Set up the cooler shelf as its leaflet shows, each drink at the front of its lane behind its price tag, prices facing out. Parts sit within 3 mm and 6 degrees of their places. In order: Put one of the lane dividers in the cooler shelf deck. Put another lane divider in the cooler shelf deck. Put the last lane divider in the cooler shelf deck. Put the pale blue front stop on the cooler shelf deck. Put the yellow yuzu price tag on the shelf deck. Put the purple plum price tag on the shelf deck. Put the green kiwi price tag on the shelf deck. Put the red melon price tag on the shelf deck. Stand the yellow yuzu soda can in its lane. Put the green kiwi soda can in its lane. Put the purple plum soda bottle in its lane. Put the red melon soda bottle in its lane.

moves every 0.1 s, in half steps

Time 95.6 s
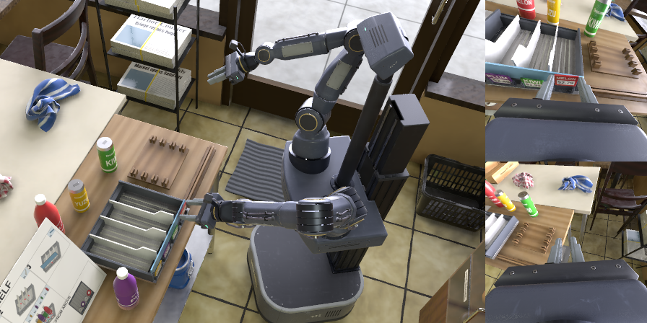C552 R492827597418557497497500600016e612764590 L477870485420551532530488595047e567785430

hold
hold
hold
L501502502501500497500
L501508502
L501510502
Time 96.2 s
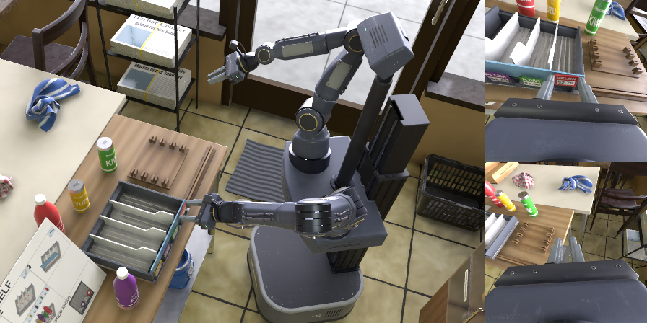C552 R492827597418557497497500600016e612763590 L477872485421552532530487595047e566786430

L498510501
L497506499
L499506498
L501506497
L503510497
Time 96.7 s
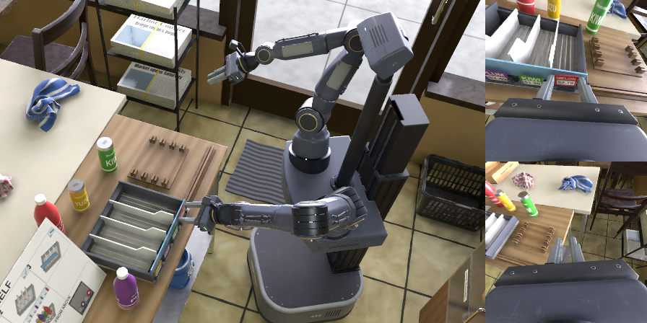C552 R492827597418557497497500600016e612764590 L476874485421552532530487595047e564788430

L504514498493498503500
L505518502485498505500
L504520505483500505500
L503518503486500504500
L503510503
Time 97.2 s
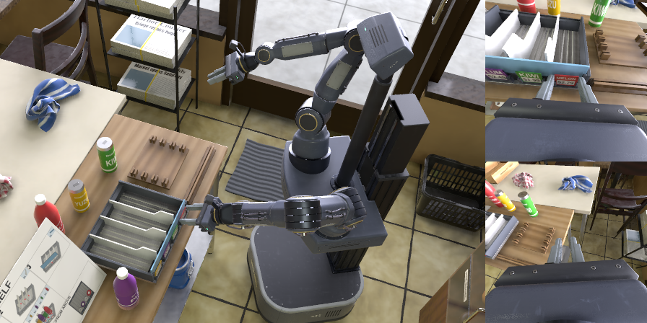C552 R492827597418557497497500600016e612763590 L477879485418552526529499596047e560788434

hold
hold
L503500501500502500510
L503500501500502500509
hold
hold
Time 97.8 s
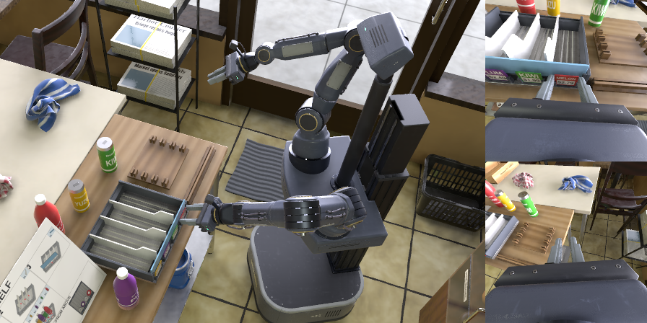C552 R492827597418557497497500600016e612763590 L477879485418551526530500595053e559788434

hold
hold
hold
hold
hold
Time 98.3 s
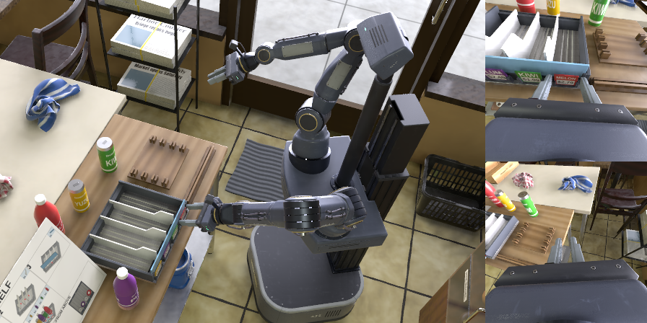C552 R492827597418557497497500600016e612764590 L477879486418552526530500595056e559788434

L510482498500498500500
L516462493500494500500
L513440485499484498500
L503430477498474496500
L491424469498468496500
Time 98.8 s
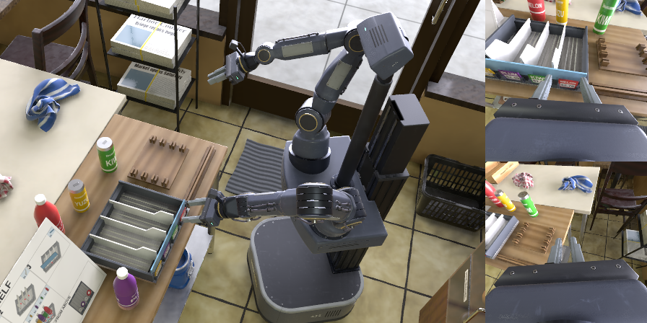C552 R492827597418557497497500600016e612763590 L479868482417553517520500598056e568778441

L484426459498466496500
L478430451500466496500
L474432446500464496500
L471436445500466496500
L471440445500468496500
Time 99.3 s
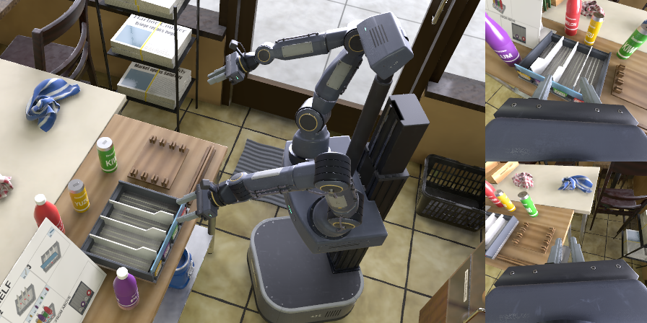C552 R492827597418557497497500600016e612763590 L472850470418556491489500599056e578767455

L478454455500474496500e506490532
L484466468501480497500e501494522
L493484484499490498500
L499494494
hold
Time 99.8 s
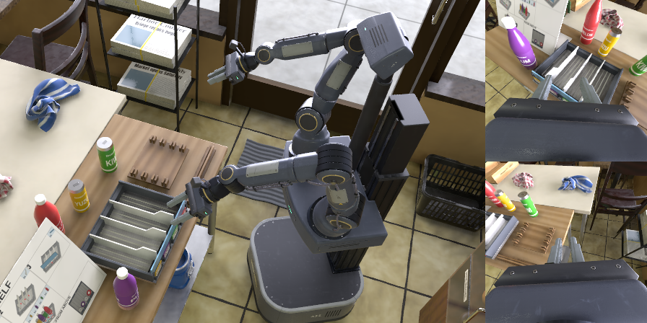C552 R492827597418557497497500600016e612763590 L468843463421558480475500597056e578766460

hold
B502502496
B509509486
B519519471
B528528456
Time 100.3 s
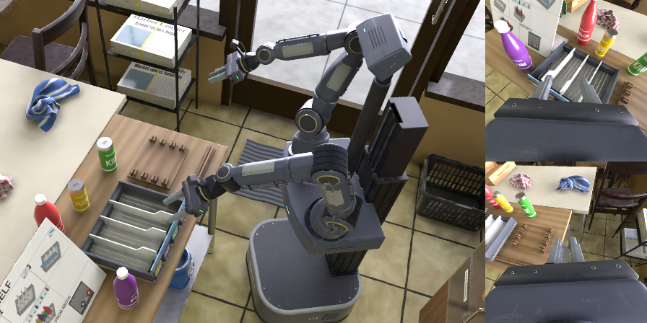C552 R492827598418557501501500600016e612763586 L463842465420558483480500598056e573766457

B536536444
B542541434
B545543430
B547544428
B544542433
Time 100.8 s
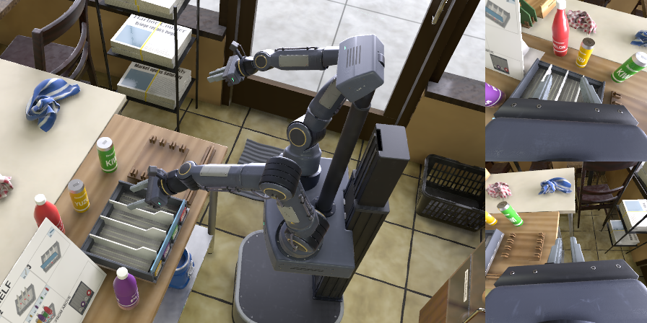C552 R492827600420557520524500597016e606763562 L433843477419558502502500600056e538766445

B539538439
B531531450
R505498502500502500500 B522522466
B513513480
hold
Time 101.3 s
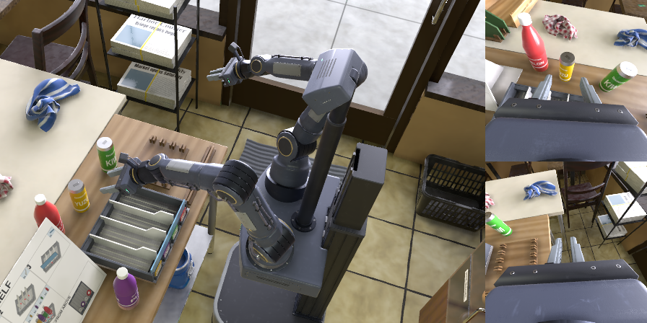C552 R492826602425557533540500592016e599763545 L414843490420558515518500598056e514766441

hold
hold
hold
hold
hold
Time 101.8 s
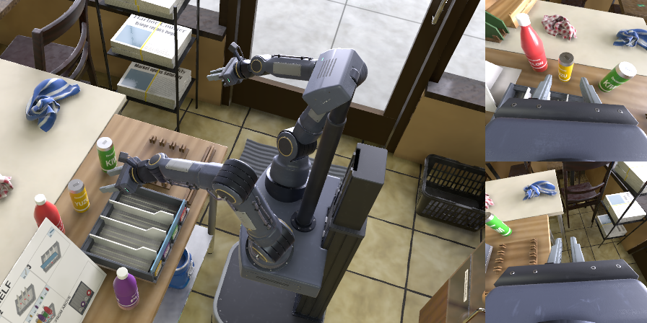C552 R493827602425557533540500592016e598763545 L415843491420558515518500598056e513766441

hold
L483502505500494500531
L462506513500488500500
L445516520500484500500
L441522520501482502500
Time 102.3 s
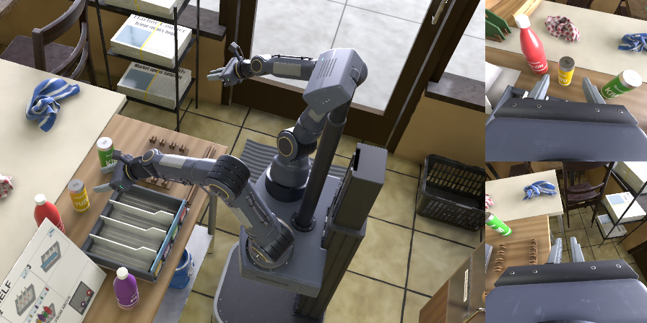C552 R493827602425557533540500592016e598763545 L408845493419558509511500599073e508768448

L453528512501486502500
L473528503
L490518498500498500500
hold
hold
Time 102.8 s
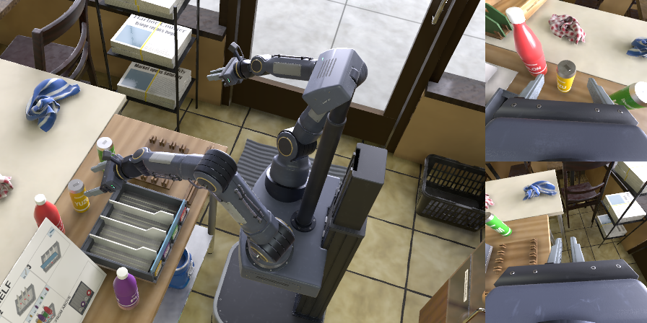C552 R493827602425557533540500592016e599763545 L400850495419558504505500600087e501773454

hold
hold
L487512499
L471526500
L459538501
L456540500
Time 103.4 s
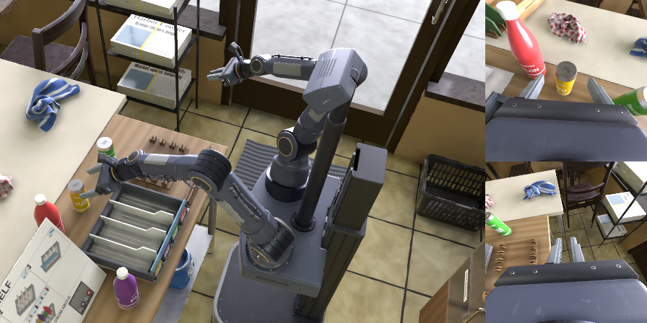C552 R493827602425557533540500592016e598763545 L395855495419558504505500600087e496776457

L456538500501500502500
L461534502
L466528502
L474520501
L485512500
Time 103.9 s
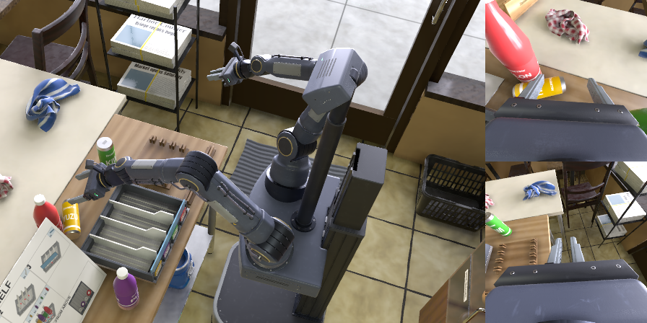C552 R493827602425557533540500592016e599763545 L385864495418558504505500600087e488784461

hold
hold
hold
hold
L501474497
L501446497
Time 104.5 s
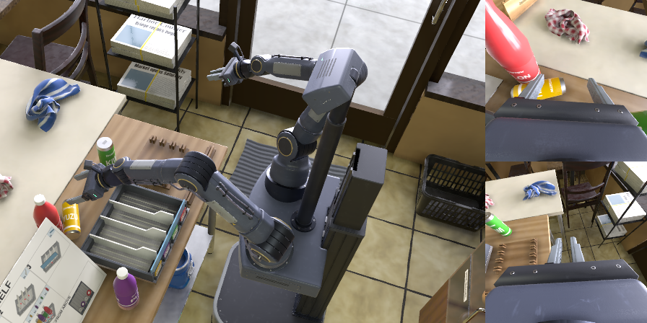C552 R493827602425557533540500592016e599763545 L384863496418557504505500600087e488784461

L501418497
L502406499
L502418499
L502442499
L502468499
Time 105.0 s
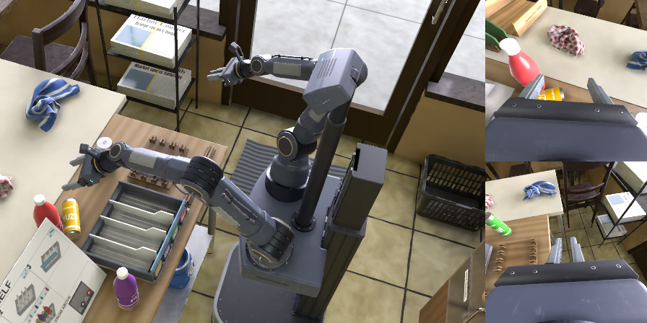C552 R493827602425557533540500592016e599763545 L384843496418557504505500600087e492779453

L502490499
hold
hold
L501498497 B500500499
B500498494
B500496483
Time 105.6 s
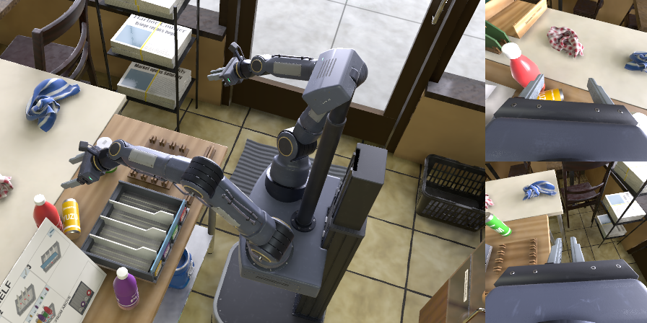C552 R493826603425557533541500591016e599763545 L384842497418557505505500600087e492779453

B500493470
B500489457
B500486447
B500484438
B500483431
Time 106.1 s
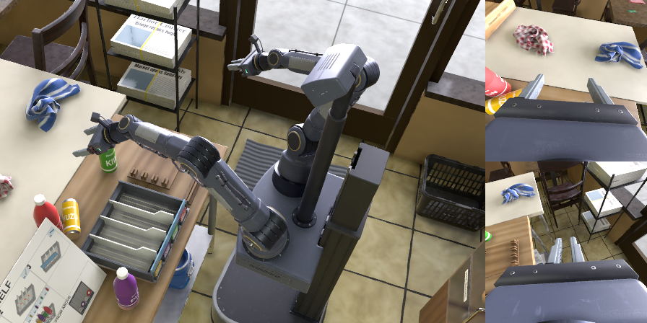C552 R514827620431557545555500584016e609763546 L389842533420557518522500598087e489779472

B500481424
B500480423
B500479420
B500479420
B500481424
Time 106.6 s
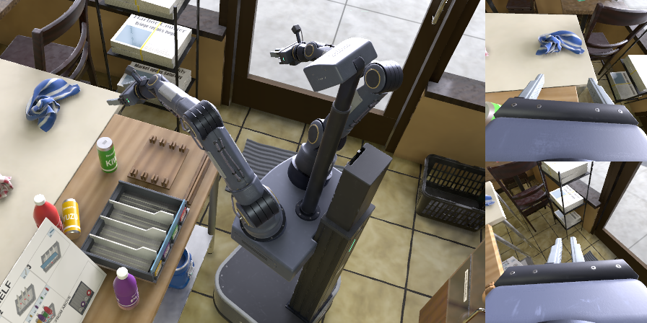C552 R557827641447557562576500565016e627763543 L412842593428557539548500588087e491779507

B500482429
B500484436
L501498497 B500486446
B500489457
B500492468
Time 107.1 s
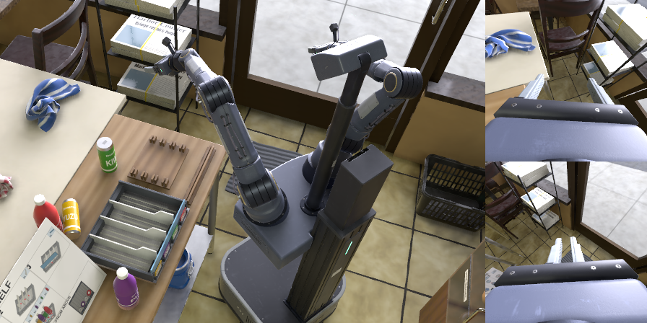C552 R592827649461557572588500547016e640763538 L441842633438557554566500575087e499779532

B500495480
hold
hold
hold
hold
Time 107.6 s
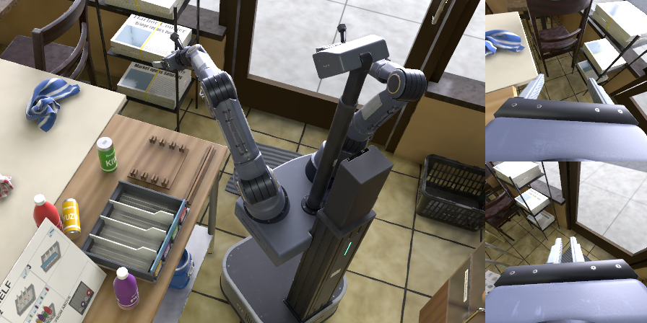C552 R598827649464557574590500544016e642763537 L446842639440557556569500573087e501779536

hold
hold
L494494501503500501500
L479486503504502505500
L463474505509504509500
L447462508512508512500
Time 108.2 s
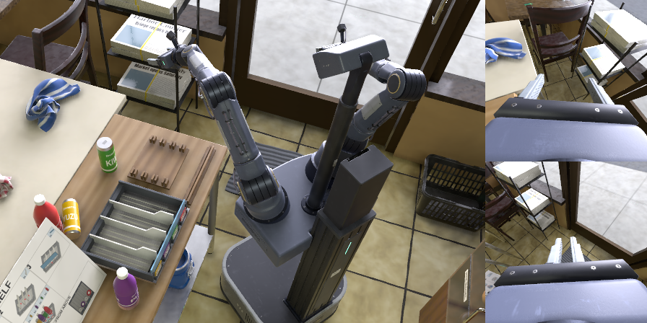C552 R598827649464557574590500544016e641763537 L441838640439552560570500571087e500779536

L434454509515510515500
L419444505518512521500e474512492
L415440501515516524500
L409436492512520527500
L407438482509524529500
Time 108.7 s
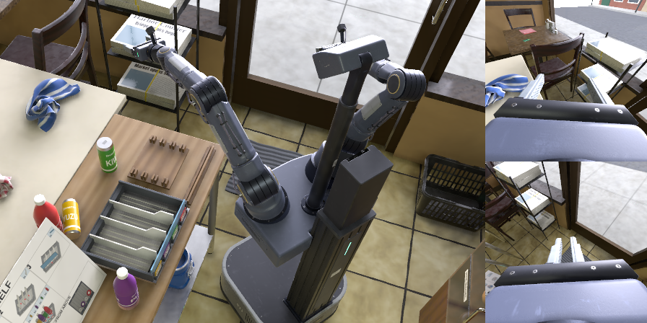C552 R598827649464557574590500544016e641764537 L419824640440531574579507561087e493782533

L409448468501528528500
L409460453495530528500e460518478
L420480439485530524500e449522468
L415502413475528522500e449524464
L422524394462526517500e458522468
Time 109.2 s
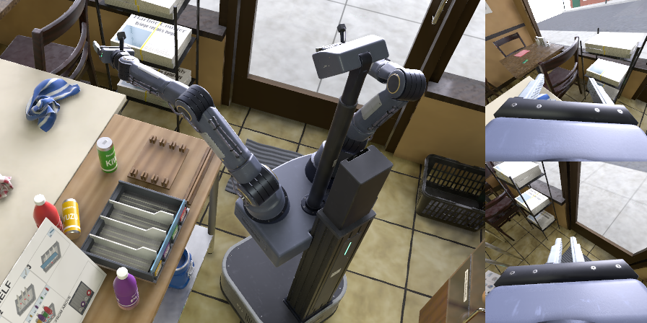C552 R598827649464557574590500544016e642763537 L396819624455531584588532535087e483787527

L425544371452522510500e461522467
L429560345444516503500e462522464
L435572319438508494500e464524463
L443572298436500489500e468522462
L456566283435492483500e471522465
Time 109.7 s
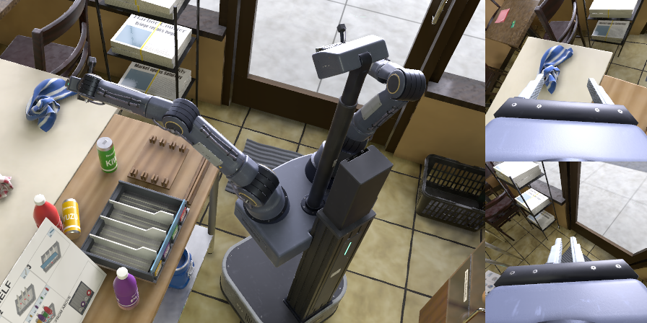C552 R598826649464557574590500544016e642763537 L378836579464571561591540508087e474792517

L469554273434486479500e474520466
L482540267435478476500e476520465
L497522280441474476500e481520467
L510508292446470476500e484518468
L520496314454470479500e486514473
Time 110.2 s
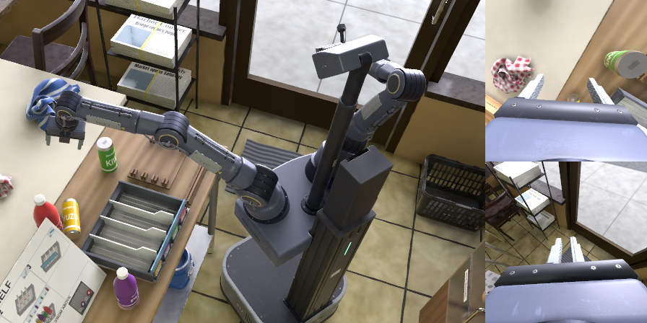C552 R598826649464557574590500544016e641763537 L376844522475596508596524511087e468796507

L528488345460470483500e488510479
L530484375467474484500e489512481
L528482406475478487500
L524486435483484490500
L514490463489492494500
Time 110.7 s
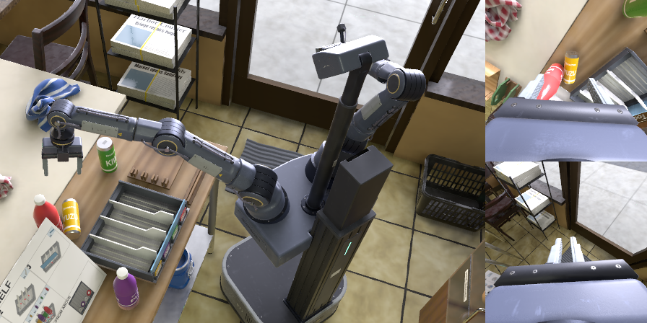C552 R598826649464557574590500544016e641763537 L382840494488597480595517525087e466798503

L509494485495496498500
hold
hold
L502498499
L502502499500500500486
L502524499
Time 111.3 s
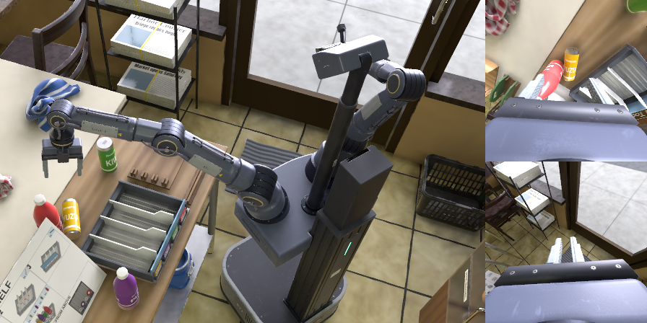C552 R598826649464557574590500544016e641763537 L382840493488597479595517526087e466799502

L503550501
L503578501
L502594499
L504586498
L504564498
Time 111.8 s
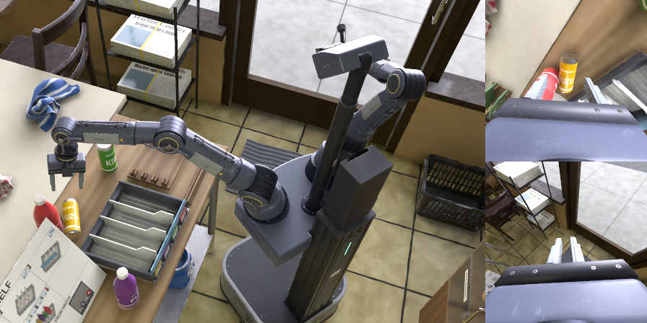C552 R598826649464557574590500544016e641763537 L382860493489597478595517526073e467797504

L503534501
L502512499
hold
hold
L503496501
hold
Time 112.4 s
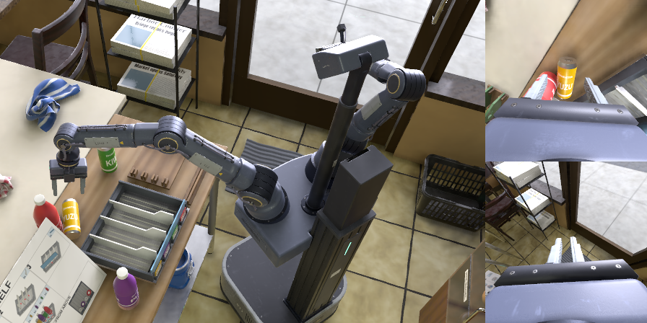C552 R598826649464557574590500544016e641763537 L382865493489597479595517526073e466798504

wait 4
L504496500
hold
hold
L503498501
hold
L502500499
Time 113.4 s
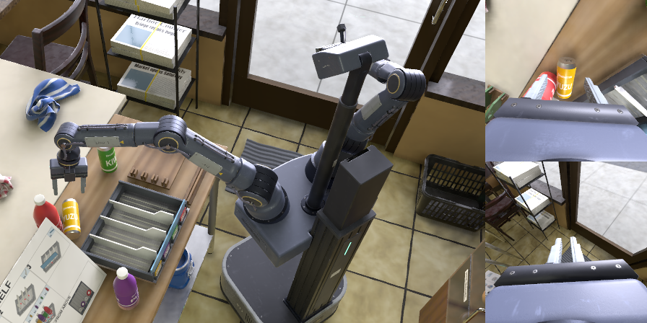C552 R598826649464557574590500544016e641763537 L382865494488597479595517526073e467797504

L500516496
L499534494501502502500
L498552490
L496558486
L496558486
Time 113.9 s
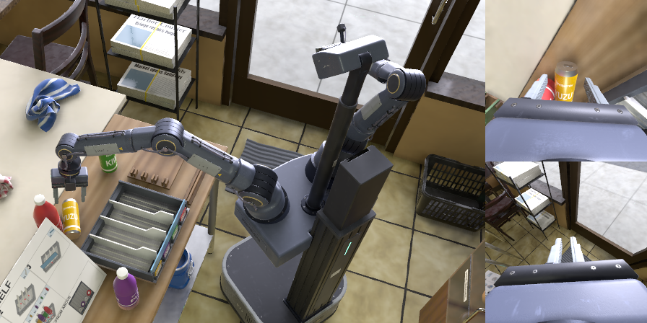C552 R598826649464557574590500544016e641763537 L381877492488597479595517526073e465800504

L495550489
L496542491
L499534492
L500520496
hold
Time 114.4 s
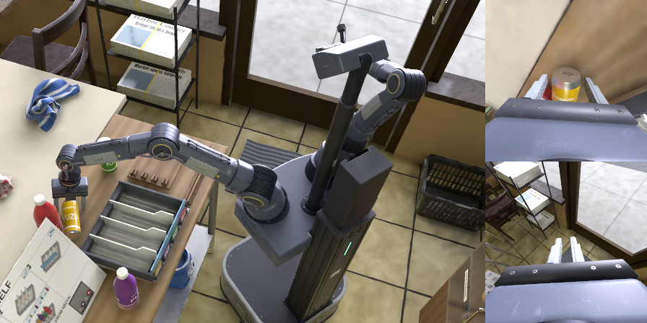C552 R598826649464557574590500544016e641763537 L380886490488597479595518526073e462805504

L502498499
L502498499
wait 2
L502498499500500500460
L502498499500500500460
L503496501500500500460
L503496501500500500460
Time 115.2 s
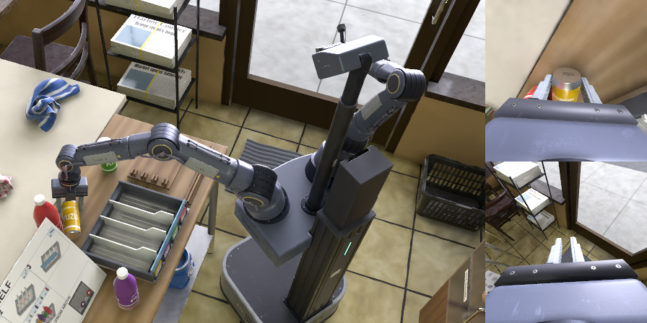C552 R598826649464557574590500544016e641763537 L380886490488597479595517526052e462806504

L502496499500500500460
L502498499500500500490
L502498499500500500490
L502498499500500500490
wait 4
L507478501504498505500
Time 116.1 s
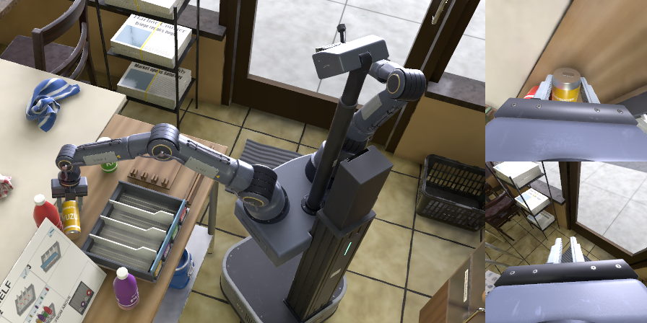C552 R598826649464557574590500544016e641763537 L380886490488597479595517526052e462806504

L511458504508496508500
L511444506512492512500
L510442507516488512500
L510438507520486515500
L509438505521486517500e539446470
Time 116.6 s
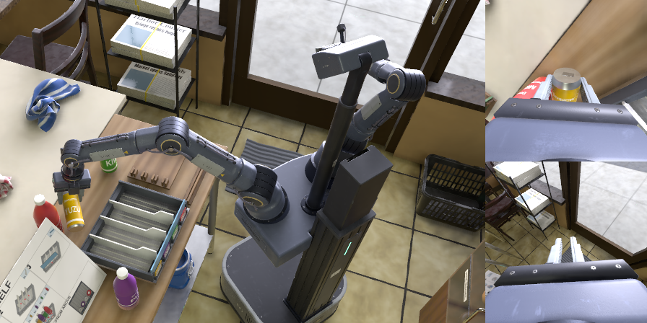C552 R598826649464557574590500544016e641763537 L382873492478597492590523538052e469794500

L510438507519486518500
L509438505517486519500
L510440507518488521500
L512444503518488521500
L514448498519486518500
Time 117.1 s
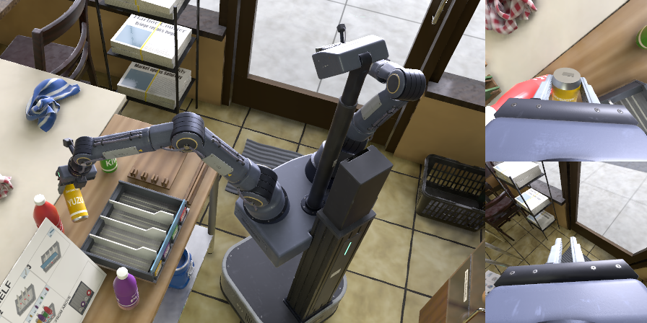C552 R598826649464557574590500544016e641763537 L384858493461592505579531553052e480781493

L516458497518488516500
L518464492518488516500
L522468490520488515500
L525472487520486515500
L526478484520486515500
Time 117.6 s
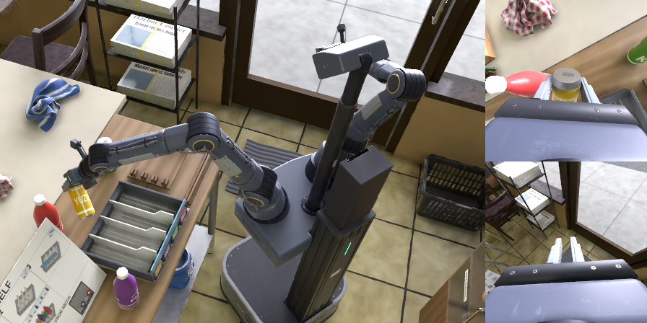C552 R598826649464557574590500544016e641763537 L389850491447583515568530567052e491773487

L526478484521488517500
L527476482519488518500
L528476483519488518500
L526478484519486518500
L529478481517486519500
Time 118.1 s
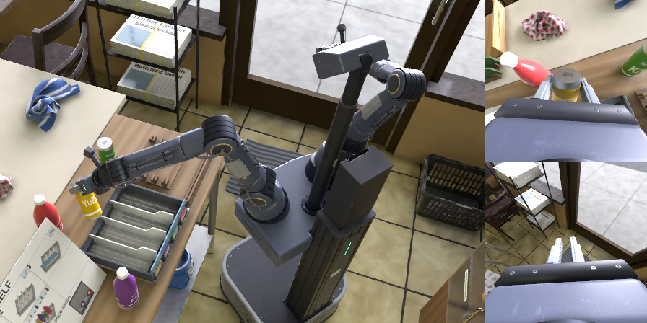C552 R598826649464557574590500544016e641763537 L395845486432570522554527580052e502767480

L533476475517486519500
L540476467518486521500
L544478461518486521500
L551480453520486520500
L556478444520486520500
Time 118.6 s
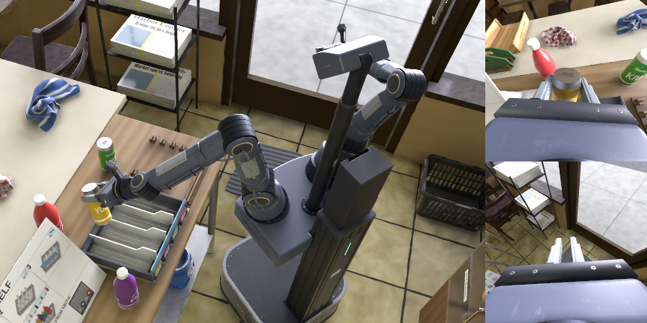C552 R598826649464557574590500544016e641763537 L406840476418553523539521590052e514764478

L564478432520486522500
L571478423520486522500
L575480418520486522500
L577482418520486520500
L576484416520484520500
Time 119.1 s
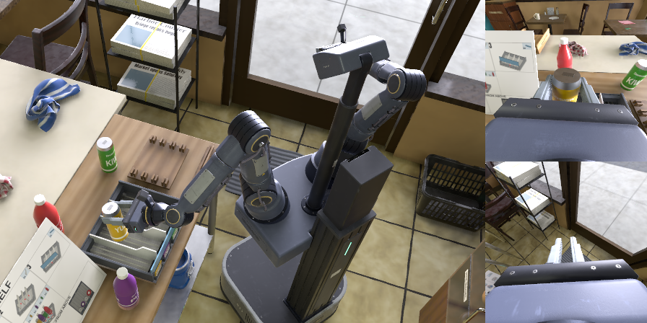C552 R598826649464557574590500544016e641763537 L425835456407532519523509597052e522761480

L575486418518484521500
L574492426517486519500
L567500440513490514500
L553510461509494509500
L539518480
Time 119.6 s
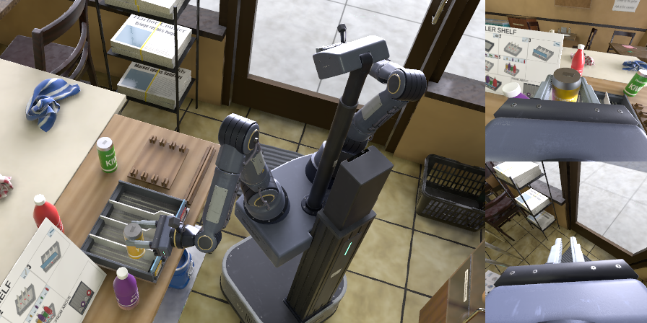C552 R598826649464557574590500544016e641763537 L442835440402518512513501599052e515763479

L521514493503500501500
L508506499
hold
hold
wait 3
L499500503
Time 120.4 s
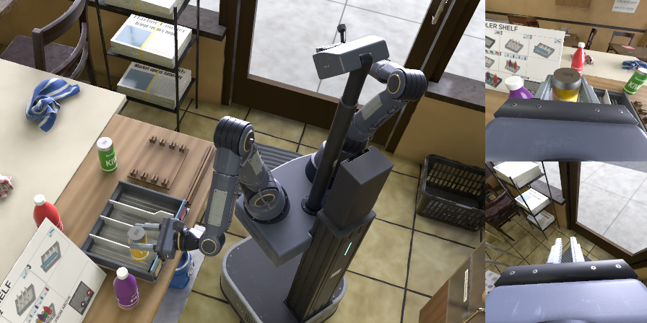C552 R598826649464557574590500544016e641763537 L444837439402518513513500599052e512764478

hold
hold
hold
L502520499501500502500
L502544499
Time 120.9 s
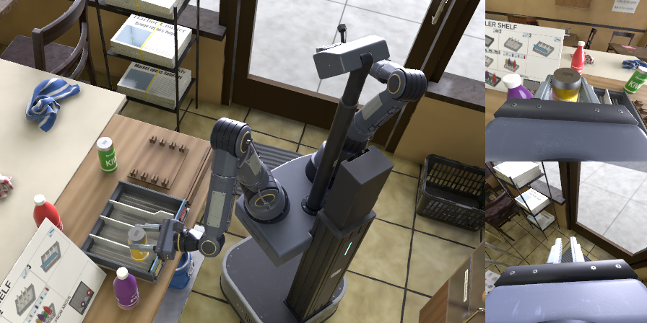C552 R598826649464557574590500544016e641763537 L443840440402517513513500599052e510765477

L500566500e425540465
L500572500
L502566499
L503550501
L503534501
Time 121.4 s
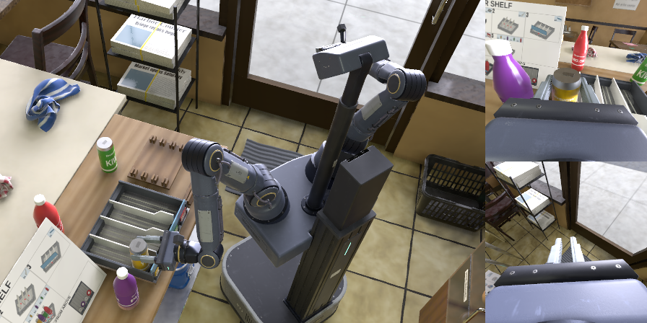C552 R598826649464557574590500544016e641763537 L443856439402517513513500599052e492777469

L503522501
hold
hold
L500502500500498500500
hold
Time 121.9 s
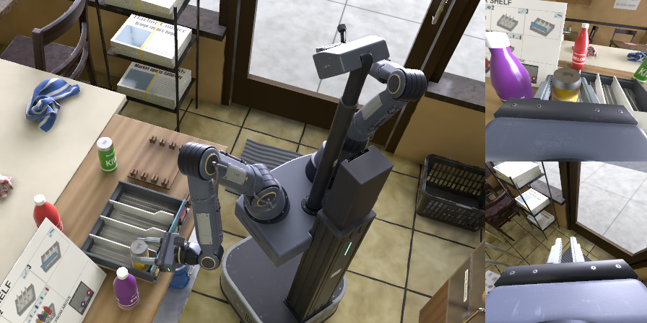C552 R598826649464557574590500544016e641763537 L443858440402516512512500599052e489779467

hold
L500502500500500500540
hold
hold
hold
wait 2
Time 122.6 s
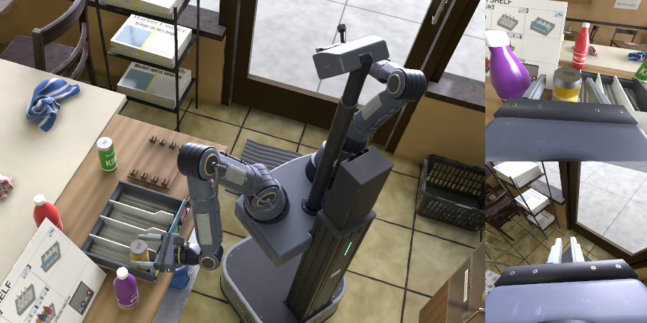C552 R598826649464557574590500544016e641763537 L443858439402516512512500599086e489779467

hold
hold
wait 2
L525490498
L547478497500502500500
L551458501498506496500
